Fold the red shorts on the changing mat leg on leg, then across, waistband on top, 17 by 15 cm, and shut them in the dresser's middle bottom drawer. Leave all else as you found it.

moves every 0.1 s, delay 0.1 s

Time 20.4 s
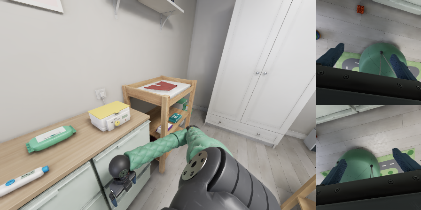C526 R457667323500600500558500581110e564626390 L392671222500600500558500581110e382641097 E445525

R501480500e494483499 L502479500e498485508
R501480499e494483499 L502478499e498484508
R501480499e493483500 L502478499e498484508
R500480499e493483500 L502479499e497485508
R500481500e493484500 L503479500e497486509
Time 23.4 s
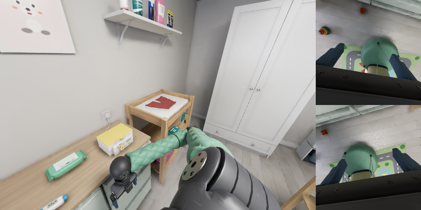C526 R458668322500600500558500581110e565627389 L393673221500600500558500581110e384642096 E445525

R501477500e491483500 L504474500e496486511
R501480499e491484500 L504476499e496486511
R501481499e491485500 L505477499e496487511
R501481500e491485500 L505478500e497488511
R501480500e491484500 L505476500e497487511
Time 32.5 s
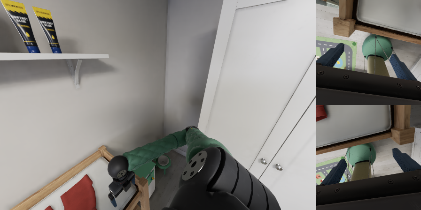C526 R453669326500600500558500581110e559627392 L389673224500600500558500581110e378642101 E445525

B501494500
B500497500
hold
hold
hold
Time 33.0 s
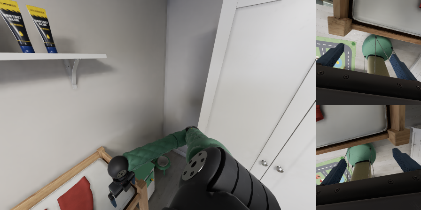C526 R453669326500600500558500581110e559627392 L389673224500600500558500581110e379642101 E445525

hold
E509505
E532518
E565537
E598555
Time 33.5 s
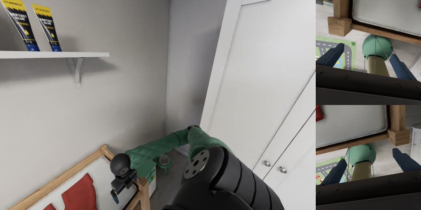C527 R457668328500600500562500579110e566626390 L389672229500600500562500579110e374641106 E447526

E622569
E635576
E633575
E614564
E583547
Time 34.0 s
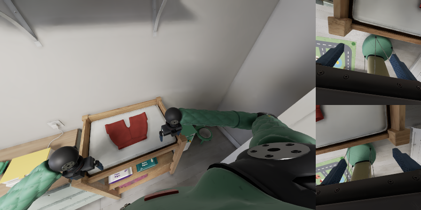C547 R524660333500600500596500528110e648618320 L411664293500600500596500528110e327633202 E483547

hold
hold
hold
hold
hold
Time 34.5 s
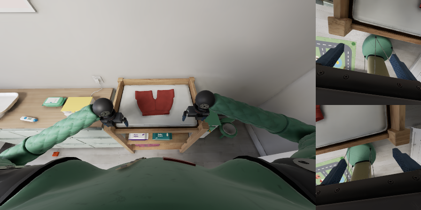C557 R552657322500600500600500500110e668615275 L432661316500600500600500500110e326630253 E500556

hold
hold
R490502502500500500497 L501501509500500500497
R480505506500500500492 L503504520500500500492e507504519
R473507510 L504506528e509505524
R470507511500499500489 L504506531500499500486
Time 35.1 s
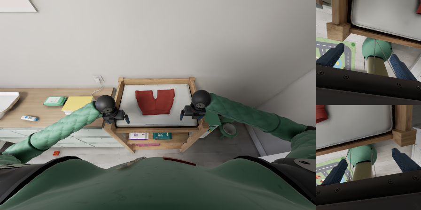C557 R547659325500600500600500499102e664619278 L433662323500600500600500499102e327631257 E500556

R467508511 L505507533e513509525
R464509511501499500494 L505507536501499500494e508499532
R461510512e463523529 L505507539e510500533
R459511513500499500493e465510537 L506508542500499500493e517508530
R458511514e464507538 L507509544
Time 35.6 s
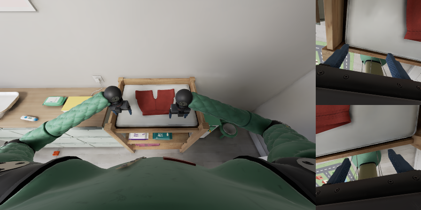C557 R527664331500600500600500501083e646633291 L436667342500600500600500501083e333632271 E500556

R458511515500500501494e461513530 L507509544501500500494
R457511515 L507510544501499500500
R456511515501499500493e458510529 L507509546501499500493
R456511514e459505529 L508508546
R457511515500499501494e459507524 L508509545501499500494
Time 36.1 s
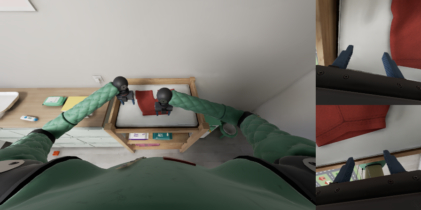C557 R503671340501600500600499502070e625639308 L440673367500600499600500502070e345638285 E500556

R458512514500499501500 L507509544
R460511514501499501494 L507508542501499500494
R462509513 L507507540
R463509512500499500496 L507507538501500500495
R466508511 L506506535
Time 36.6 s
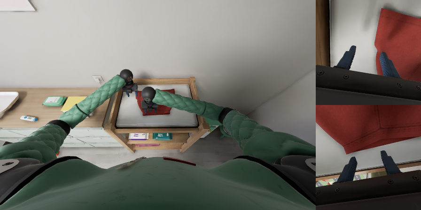C557 R481678348500600500600500504054e604643318 L444679391500600500600500504053e358640298 E500556

R469508510501500501496 L505506532500499500497
R475506509501500501500 L505505527
R479505507e477498510 L505503523
R488502504e486497508 L503501513
hold
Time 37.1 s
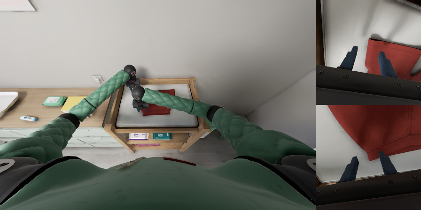C557 R466682354500600500600500504050e588645323 L447682406500600499600500504050e368640308 E500556

hold
R501498498
hold
hold
R501498499 L502498499
R501497499 L502497499
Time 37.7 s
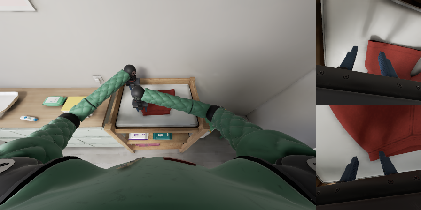C557 R466682354500600500600500504050e587645323 L447682407500600500600500504050e368640309 E500556

hold
hold
R501498498
hold
R501499499 L501499499
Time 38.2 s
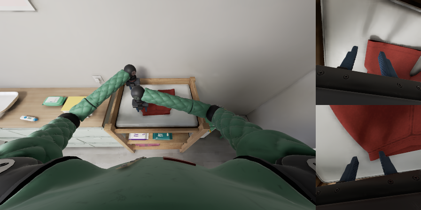C557 R466682353500600500600500504050e587645323 L447682406500600500600500504050e368640308 E500556

R501501499 L501501499
R501503499 L501502499
R501504499 L501503499
R501503499 L501503499
R501503499 L501503499
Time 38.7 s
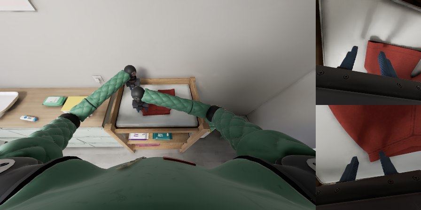C557 R466683353500600500600500504050e587645323 L447683407500600500600500504050e368640308 E500556

R501503499 L501503499
R501503499 L501503499
R501503499 L501503499
R501503500 L501503498
R501503500 L501503498
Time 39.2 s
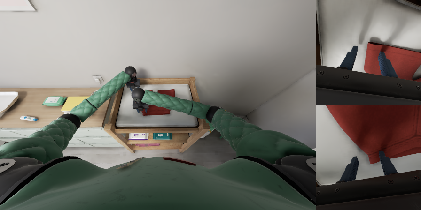C557 R466686353500600500600500504050e587646322 L447686407500600500600500504050e368641308 E500556

R501503499 L501503499
R501503499 L501503499
R501503499 L501503499
R501503499 L501503499
R501503499 L501502499
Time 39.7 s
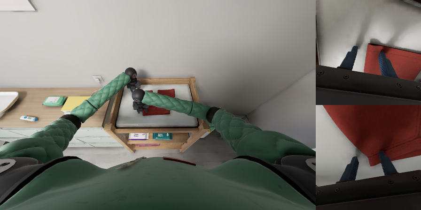C557 R466688354500600500600500504050e587647321 L447689407500600500600500504050e369642307 E500556

R501503499 L501502499
R501503498 L501503499
R501499499 L501498499
L501498499
hold
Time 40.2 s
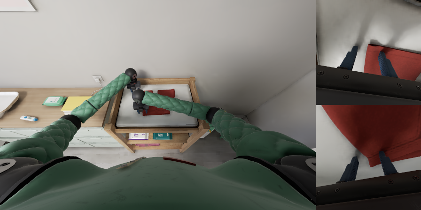C557 R466689354500600500600500504050e587647321 L447689407501600500600499504050e369642307 E500556

hold
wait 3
L501499499
R501500498 L501500499
R501501498 L501501499
hold
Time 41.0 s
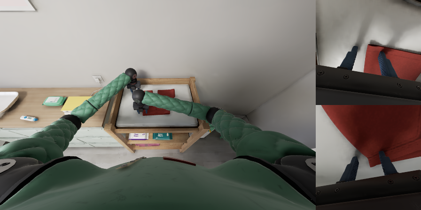C557 R466689354500600500600500504050e587647321 L447690407501600500600499504050e369642307 E500556

R501501499
R501501499500499500495 L501501499500500501495
R502501499 L502501499
R503501499500500501489 L503501499500500501489
R504501499 L504501499
R504501499500500500495 L504501499500500500495
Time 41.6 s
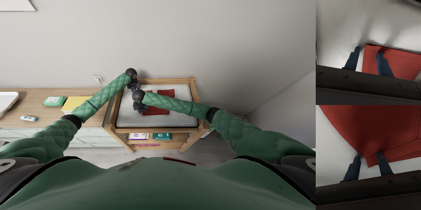C557 R467690354500600500600500505039e588647321 L447690407500600500600500504039e369642308 E500556

R504501499500500500500 L504501499
R504502499500500501495 L503501499500500501495
R505501499 L504501499
R505501499500500500494 L504502499500500501495
R505501499 L504501499
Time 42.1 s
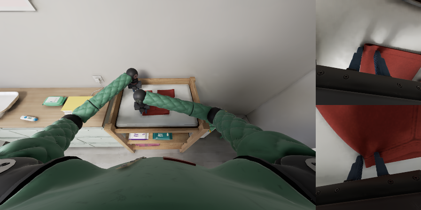C557 R468690354500600500600500505028e589647321 L449690407500600500600500504028e371643308 E500556

R504502499500500500495 L503501499500500500494
R504501499 L504501499
R504501499500500501495 L504501499500499500494
R504502499 L504502499
R504502499500500500494 L503502499500500501494
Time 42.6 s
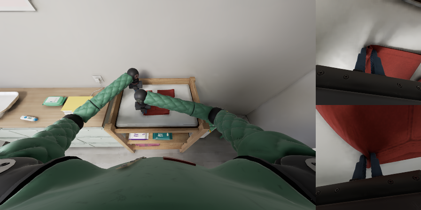C557 R470690354500600500600500504012e591647320 L451690407501600500600499505012e372643309 E500556

R505501499500500500494 L504501499500500501494
R504502499
R503502499 L503501499
L502502499
R503501499500500500490
